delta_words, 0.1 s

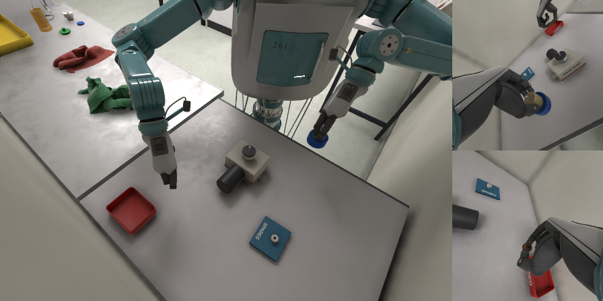R -124 521 307, 0 100 0, 24 0 -97, 5, tips 18 32 107, 18 60 108, 6 45 63. L 277 447 425, 0 100 0, 59 0 81, 25, tips 16 -26 124, 24 -66 126, 7 -67 125. Base. Camera 622, 3 79 61, 100 -3 0

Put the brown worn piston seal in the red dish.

R left 49 down 7 near 24 tipaway 0 close 5t500504498i501495497m500500500 L right 0 close 15t501489498i499506498m500505498 B500500500
